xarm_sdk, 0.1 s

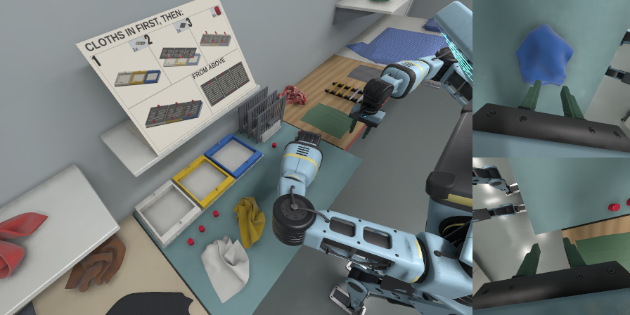R 412 -212 149, -1 0 -100, 100 0 -1, 46. L 487 99 82, -1 1 -100, -100 2 1, 40. Base. Camera 282 596 821, 50 -42 -76, -71 -69 -9
right.set_servo_cartesian([411.8, -212.2, 149.2, -179.4, 0.0, 89.8])
right.set_gripper_position(355)
left.set_servo_cartesian([487.1, 99.0, 81.8, 179.3, 0.4, -91.0])
left.set_gripper_position(306)
base.move(0.0, 0.0, 0.0)

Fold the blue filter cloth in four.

right.set_servo_cartesian([412.0, -212.0, 148.6, -179.3, 0.1, 89.8])
left.set_servo_cartesian([481.3, 107.0, 64.8, 179.3, 0.4, -92.0])
left.set_gripper_position(259)
base.move(0.0, 0.2, 0.0)
